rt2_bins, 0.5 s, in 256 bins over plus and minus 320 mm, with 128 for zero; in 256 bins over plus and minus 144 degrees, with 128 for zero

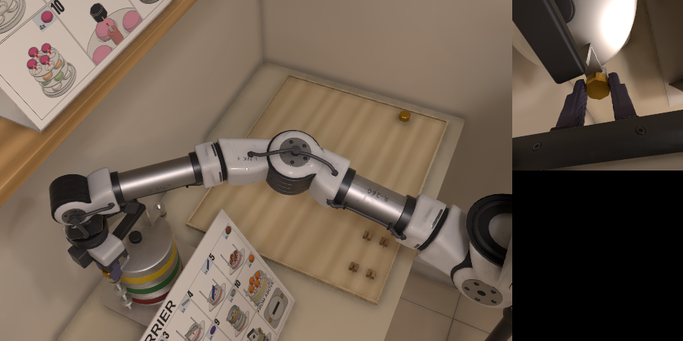R 867 242 1046, 0 0 -100, -99 16 0, 28. Base. Camera 338 536 1954, 33 -54 -78, -88 -47 -5

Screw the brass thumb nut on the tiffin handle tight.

0 128 128 128 128 128 128 156 128 128 128
